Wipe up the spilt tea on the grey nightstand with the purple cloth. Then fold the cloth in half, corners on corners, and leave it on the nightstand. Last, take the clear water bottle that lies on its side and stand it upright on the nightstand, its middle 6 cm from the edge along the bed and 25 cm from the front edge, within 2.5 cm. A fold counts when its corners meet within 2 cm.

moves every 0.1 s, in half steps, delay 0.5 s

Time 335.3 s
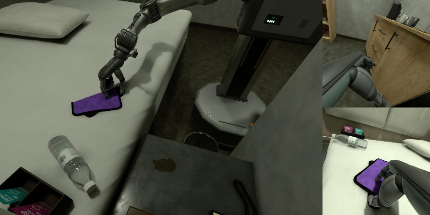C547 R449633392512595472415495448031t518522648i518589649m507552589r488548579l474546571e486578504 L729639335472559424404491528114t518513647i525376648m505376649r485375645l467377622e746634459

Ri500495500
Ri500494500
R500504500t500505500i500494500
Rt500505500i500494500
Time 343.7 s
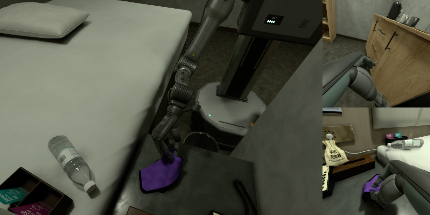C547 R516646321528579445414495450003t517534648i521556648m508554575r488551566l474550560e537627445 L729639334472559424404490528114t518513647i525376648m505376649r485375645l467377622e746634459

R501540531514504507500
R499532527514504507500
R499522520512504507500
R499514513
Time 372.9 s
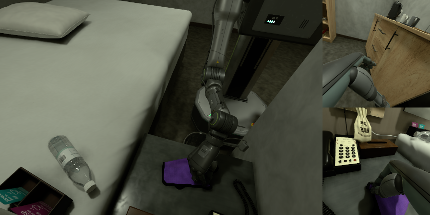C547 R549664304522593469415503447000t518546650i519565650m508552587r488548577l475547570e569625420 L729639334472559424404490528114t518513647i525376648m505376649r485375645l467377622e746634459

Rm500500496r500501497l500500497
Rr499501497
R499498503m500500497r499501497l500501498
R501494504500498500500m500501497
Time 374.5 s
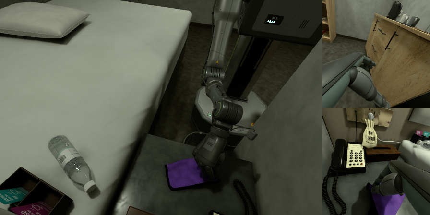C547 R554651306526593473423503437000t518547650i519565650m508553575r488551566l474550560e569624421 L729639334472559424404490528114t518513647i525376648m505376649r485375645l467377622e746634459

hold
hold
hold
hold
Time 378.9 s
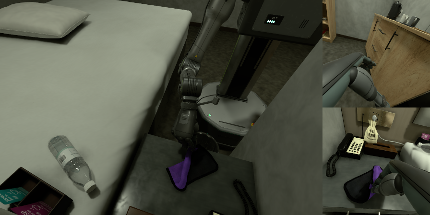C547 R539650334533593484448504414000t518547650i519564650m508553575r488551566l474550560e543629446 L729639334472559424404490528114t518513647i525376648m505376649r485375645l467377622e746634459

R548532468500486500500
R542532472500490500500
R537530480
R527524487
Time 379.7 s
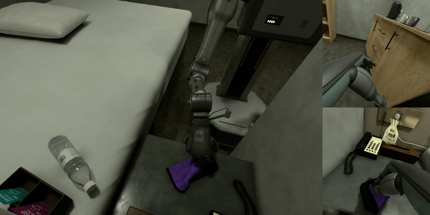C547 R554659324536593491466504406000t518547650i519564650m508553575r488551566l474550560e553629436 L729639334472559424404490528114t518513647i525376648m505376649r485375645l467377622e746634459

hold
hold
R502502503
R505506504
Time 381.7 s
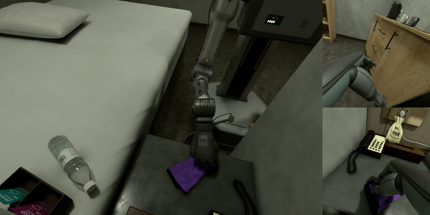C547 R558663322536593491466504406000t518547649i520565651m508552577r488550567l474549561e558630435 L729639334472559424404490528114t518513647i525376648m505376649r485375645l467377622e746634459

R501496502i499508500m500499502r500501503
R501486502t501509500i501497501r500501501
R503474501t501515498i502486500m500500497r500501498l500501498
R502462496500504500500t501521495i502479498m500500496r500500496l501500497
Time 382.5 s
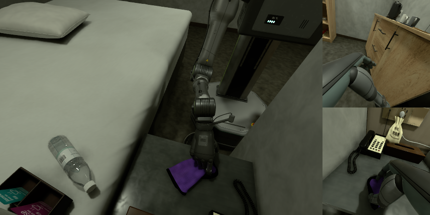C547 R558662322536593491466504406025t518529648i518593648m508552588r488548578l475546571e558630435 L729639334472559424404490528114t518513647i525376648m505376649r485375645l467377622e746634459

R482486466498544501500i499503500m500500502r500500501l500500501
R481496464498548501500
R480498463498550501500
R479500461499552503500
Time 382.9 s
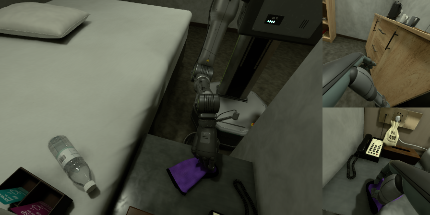C547 R558655320535593488460504409010t518538646i519580649m508552586r488548577l475547569e558629433 L729639334472559424404490528114t518513647i525376648m505376649r485375645l467377622e746634459

R478502464501550502500
R482500466499546503500
R484500472499540503500
R488500479498530501500
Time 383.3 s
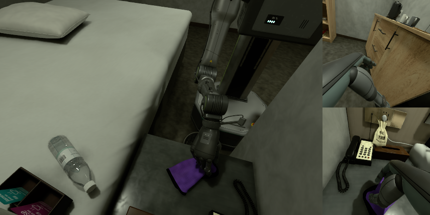C547 R555653315532593480439504421025t518526648i518586649m508552588r488548578l474546571e562628429 L729639334472559424404490528114t518513647i525376648m505376649r485375645l467377622e746634459

R492498484498520501500
R494500492500512500500
hold
hold
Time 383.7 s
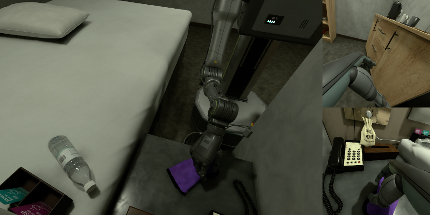C547 R552654308525593473420504440025t518526648i518586649m508552588r488548579l474547571e567626423 L729639334472559424404490528114t518513647i525376648m505376649r485375645l467377622e746634459

hold
R484498508498502501500
R466500513499504503500
R439502524498508504500
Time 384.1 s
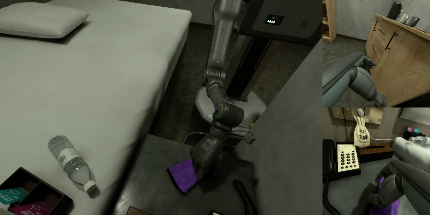C547 R550654306522593470414504449025t518526648i518586649m508552588r488548579l474547571e569624420 L729639334472559424404490528114t518513647i525376648m505376649r485375645l467377622e746634459

R417504531496512505500
R403508535496514505500
R404512537496512505500
R423520532498510504500
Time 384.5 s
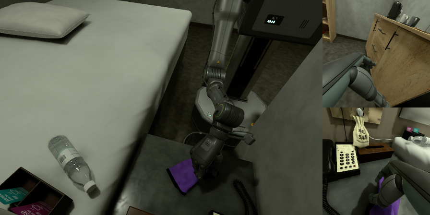C547 R549654306521593469413503450025t518526648i518586649m508552588r488548579l474547571e569624419 L729640334472559424404490528114t518513647i525376648m505376649r485375645l467377622e746634459

R446528526
R467532522498504501500
R478528522
R487518523
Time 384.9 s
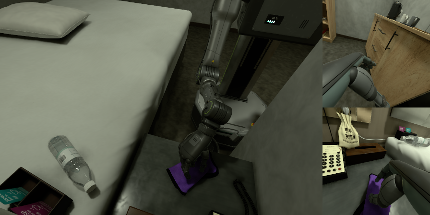C547 R536655310517593467410500455025t518526648i518586649m508552588r488548579l474547571e563625423 L729639334472559424404490528114t518513647i525376648m505376649r485375645l467377622e746634459

R489508527
R489502527
R487498528
R487498528
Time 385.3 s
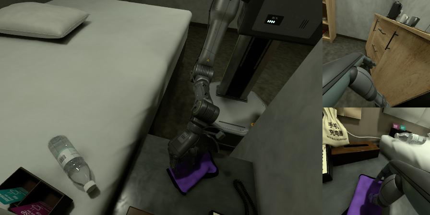C547 R527659314515593465409499458025t518526648i518586649m508552588r488548579l474547571e557627428 L729639334472559424404490528114t518513647i525376648m505376649r485375645l467377622e746634459

R487500528
R490498521
R492498517
hold
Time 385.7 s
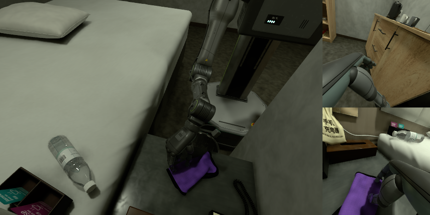C547 R526661318514593465409498459025t518526648i518586649m508552588r488548579l474547571e556628432 L729639334472559424404490528114t518513647i525376648m505376649r485375645l467377622e746634459

hold
hold
hold
R499492498500492500500
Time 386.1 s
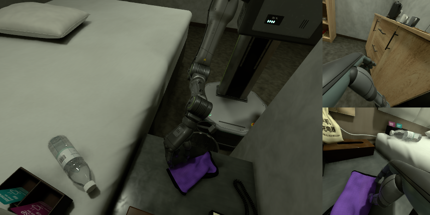C547 R524661322514593465409498459025t518526648i518586649m508552588r488548579l474547571e554630436 L729639334472559424404490528114t518513647i525376648m505376649r485375645l467377622e746634459

R501486494502484499500
R502476489502472499500
R505468482503464498500
R511470466501464497500
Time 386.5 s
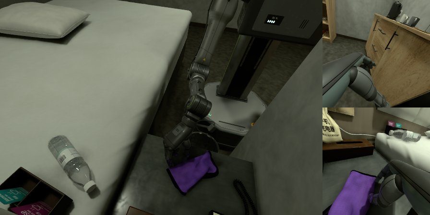C547 R523661323514593465409499459025t518526648i518586649m508552588r488548579l474547571e554630437 L729639334472559424404490528114t518513647i525376648m505376649r485375645l467377622e746634459

R521474448501470497500
R532484426501480497500
R543492409
R549498400
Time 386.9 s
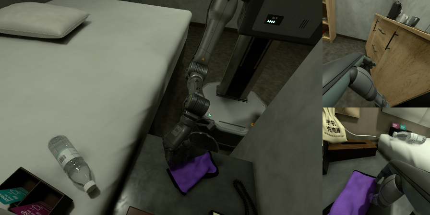C547 R524659322518593468413499450025t518526648i518586649m508552588r488548579l474547571e552629436 L729639334472559424404490528114t518513647i525376648m505376649r485375645l467377622e746634459

R547504401
R540518419
R529530442
R514538474
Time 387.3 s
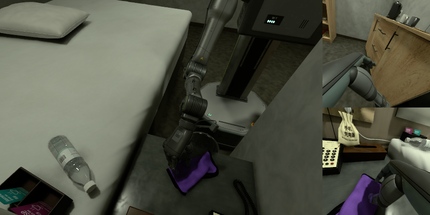C547 R527656313524593472422501437025t518526648i518586649m508552588r488548579l474547571e548625430 L729639334472559424404491528114t518513647i525376648m505376649r485375645l467377622e746634459

R502536499
R493526514
R489514524
R487502528
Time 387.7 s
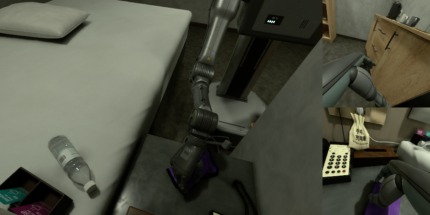C547 R534658298525593473423502436025t518526648i518586649m508552588r488548579l474547571e553618416 L729639334472559424404490528114t518513647i525376648m505376649r485375645l467377622e746634459

R487496528
R487492528
R489490527
R487494528
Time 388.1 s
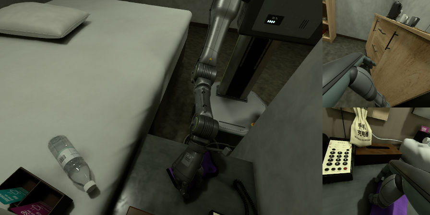C547 R535663297524593472423501436025t518526648i518586649m508552588r488548579l474547571e555617414 L729639334472559424404490528114t518513647i525376648m505376649r485375645l467377622e746634459

R489496527
R489498524
R492500520
hold
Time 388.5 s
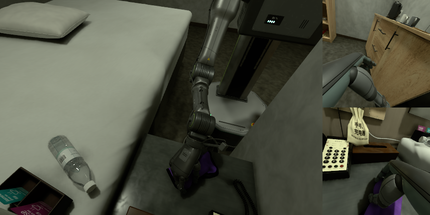C547 R533663301524593472423501437025t518526648i518586649m508552588r488548579l474547571e554620418 L729639334472559424404490528114t518513647i525376648m505376649r485375645l467377622e746634459

hold
R498498504
hold
hold
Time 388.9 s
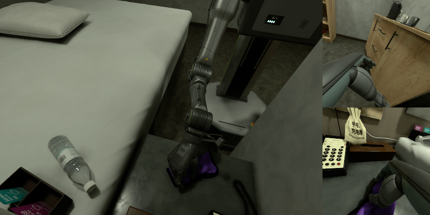C547 R531662305524593472423501437025t518526648i518586649m508552588r488548579l474547571e552622422 L729639334472559424404490528114t518513647i525376648m505376649r485375645l467377622e746634459

hold
R502496499500508500500
R504492495498516501500
R507486493498526501500
R509478492498532501500
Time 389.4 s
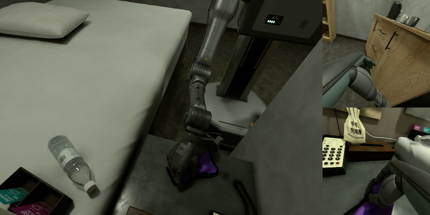C547 R531662306524593472423501436025t518526648i518586649m508552588r488548579l474547571e552622423 L729639334472559424404490528114t518513647i525376648m505376649r485375645l467377622e746634459

R508468494498528501500
R504460499498520501500
R496466512
R489478524
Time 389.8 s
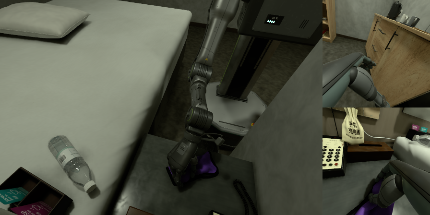C547 R531662306523593470420501440025t518526648i518586649m508552588r488548579l474547571e553622423 L729639334472559424404490528114t518513647i525376648m505376649r485375645l467377622e746634459

R485494532
R485504532
R487514530
R488518529
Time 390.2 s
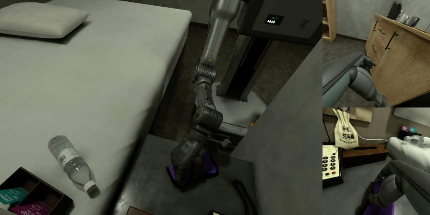C547 R532657305518593467412500452025t518526648i518586649m508552588r488548579l474547571e557622420 L729639334472559424404490528114t518513647i525376648m505376649r485375645l467377622e746634459

R488524525
R490524521
R491524518
R494518513
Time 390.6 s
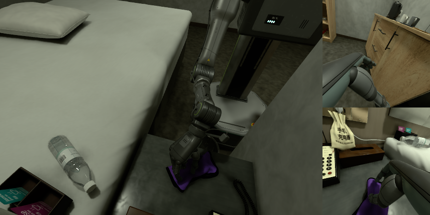C547 R530656309517593466412500453025t518526648i518586649m508552588r488548579l474547571e556624423 L729639334472559424404490528114t518513647i525376648m505376649r485375645l467377622e746634459

R497512509
hold
hold
hold
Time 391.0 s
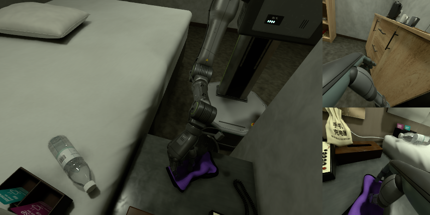C547 R528660313518593467412500453025t518526648i518586649m508552588r488548579l474547571e555626427 L729639334472559424404490528114t518513647i525376648m505376649r485375645l467377622e746634459

hold
R497486499503492501500t500505500i500496500
R496472498503484501500t500509500i500493500
R494462494504470502500t500512500i500490500
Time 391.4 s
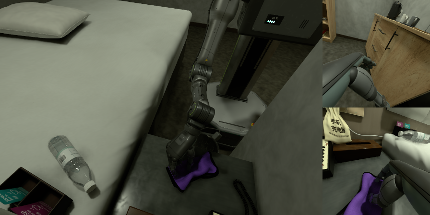C547 R527662314518593467412500453025t518526648i518586649m508552588r488548579l474547571e555627429 L729639334472559424404490528114t518513647i525376648m505376649r485375645l467377622e746634459

R495462489504460502500t500512500i501489500
R496470486504454502500t500511500i501488500
R498480482506450501500t500502499i500496499
R498488482506450501500t500508497i501491497m500500498r500500498l501500498
R500492481506450501500t500501500i500498500m499500500r499500500l501500500
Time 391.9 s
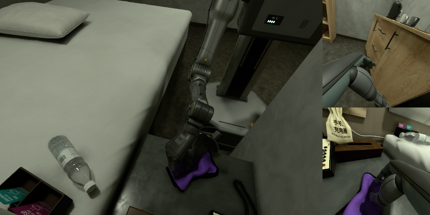C547 R527660314519593469414500449017t518532648i518581649m508552588r488548579l474547571e554626429 L729639334472559424404490528114t518513647i525376648m505376649r485375645l467377622e746634459

R498492479504450502500t500503500i500497500
R500494481506450501500t501507498i501493498m500500497r500501498l500500498
R500494481504450502500t500499501i500501501m500500501r500500501l500500501
R500494481506450501500t500501500i500499500m500500501r500500501l500500501
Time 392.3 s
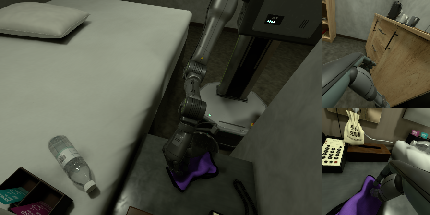C547 R527656312524594477429501429001t518542648i519570649m508552589r488548579l474547571e547623427 L729639334472559424404490528114t518513647i525376648m505376649r485375645l467377622e746634459

R501494480504450502500m500500498r500500498l500501498
R501492480506450501500t499500500i500499500m500500501r500500501l501500500
R501494480506450501500t500498501i500502501m500500501r500500501l500500501
R501492480505450504500r500500502l500500502
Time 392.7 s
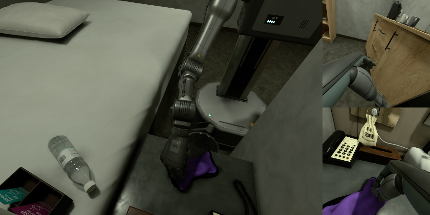C547 R527656309528595488452503413000t519548646i520564647m507552586r488548577l475547569e540617423 L729639334472559424404490528114t518513647i525376648m505376649r485375645l467377622e746634459

R502494482505450504500l500500501
R504494481504450502500
R502496482506452501500
R501500483504456502500
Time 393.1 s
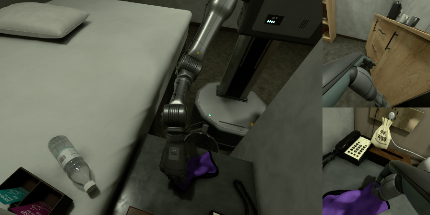C547 R527655306529596499478506403000t518546647i519565649m507552587r488548577l475547570e536610416 L729639334472559424404491528114t518513647i525376648m505376649r485375645l467377622e746634459

R501510490504468502500
R500518500501480502500
R497522509
R495520518
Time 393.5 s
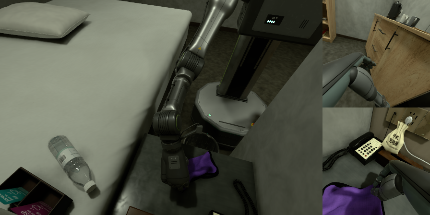C547 R527655303526596510506509401000t518544648i519567649m507552589r488548579l474547571e533600406 L729639334472559424404491528114t518513647i525376648m505376649r485375645l467377622e746634459

R491516523500498500500
R490512528
R488510529
R490508528
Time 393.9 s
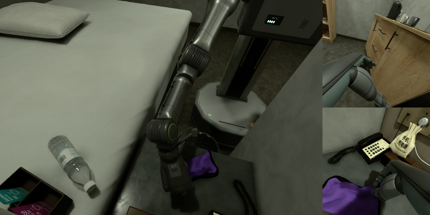C547 R527657302523596516523511403000t518544648i519567649m507552589r488548579l474547571e534587395 L729639334472559424404490528114t518513647i525376648m505376649r485375645l467377622e746634459

R489508524
R493506519
hold
hold
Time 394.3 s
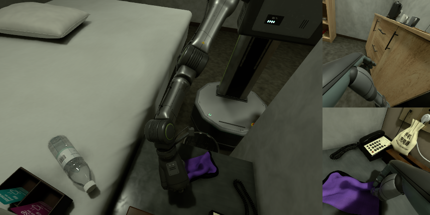C547 R526660305523596516524511404000t518544648i519567649m507552589r488548579l474547571e533589397 L729639334472559424404490528114t518513647i525376648m505376649r485375645l467377622e746634459

hold
hold
hold
hold
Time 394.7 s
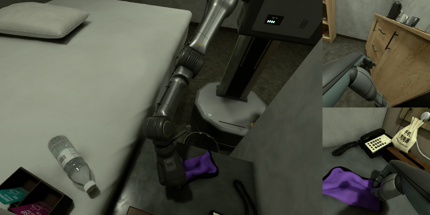C547 R524662308523596516524511404000t518544648i519567649m507552589r488548579l474547571e532593401 L729639334472559424404490528114t518513647i525376648m505376649r485375645l467377622e747634459

R501496504
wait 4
R499502506497500499500t500497500i499503500
R499506510493502500500t500494500i499506500
R499506513493502500500t500490500i499509500
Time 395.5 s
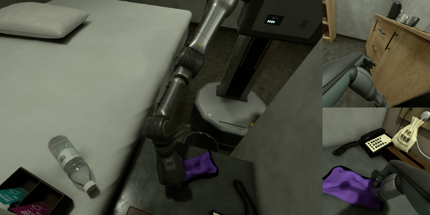C547 R524662309523596516524511404000t518544648i519567649m507552589r488548579l474547571e531594402 L729639334472559424404490528114t518513647i525376648m505376649r485375645l467377622e746634459

R499504513493502500500t500489500i499513500
R499500513494502499500t500488500i499516500
R499500513t500489500i499519499
R501498512496500498500t500490500i499519499
R501498512496500498500i499515499
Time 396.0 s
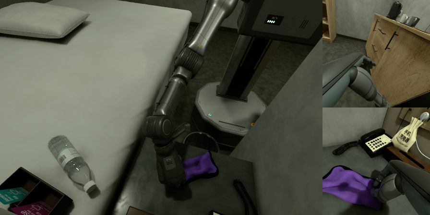C547 R524663310523596515524509403003t518541648i519570649m507552589r488548579l474547571e531595403 L729639334472559424404490528114t518513647i525376648m505376649r485375645l467377622e746634459

R499498510
R499498510497500499500i500503501
R499498510497500499500i500500501
R499498513i500497501
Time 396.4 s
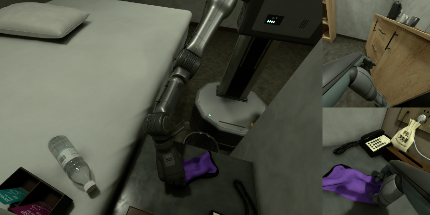C547 R524663311524596511523506403025t518527648i518587648m507552589r488548579l474547571e530599407 L729639334472559424404490528114t518513647i525376648m505376649r485375645l467377622e746634459

R499498513i500495501
R498498511497502499500i500494501
R499498510i500494500
R499498510i501494500
